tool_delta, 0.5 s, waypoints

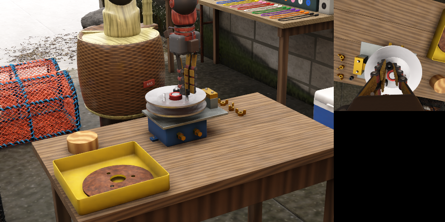R 40 552 1564, 0 100 -1, -75 0 -66, 19. Base. Camera 727, -2 37 93, 100 4 0

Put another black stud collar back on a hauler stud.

R499499513500500500481 B500500500
